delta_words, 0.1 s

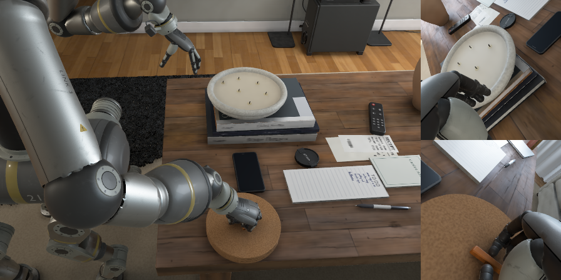R 83 728 451, 0 100 0, 100 0 3, 6, tips 14 25 90, 15 49 91, 6 38 52, -9 36 47, -18 35 43. L -93 526 854, -21 98 -1, -98 -21 -2, 81, tips 13 10 103, 18 -89 104, 3 -89 105, -11 -90 102, -24 -88 86. Camera 1205, 0 69 72, 100 0 0

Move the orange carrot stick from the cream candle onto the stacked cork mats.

R right 0 open 4t500498500i499502500m500500500r500499501l500500500 L right 0
